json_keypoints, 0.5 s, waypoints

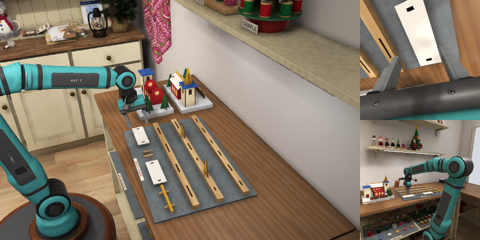R 477 -84 82, 16 -8 -98, -87 45 -18, 65. Base. Camera -140 -1181 893, 51 66 -54, 78 -62 -2
{"arm": {"points": [457.8, -74.1, 200.4, 513.9, -103.2, 89.8, 439.3, -64.7, 74.7]}, "base": [0.0, 0.0, 0.000]}

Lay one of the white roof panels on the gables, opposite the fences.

{"arm": {"points": [446.7, -91.9, 172.3, 506.4, -113.6, 62.0, 427.6, -85.0, 46.6]}, "base": [-0.2, -0.1, 0.000]}
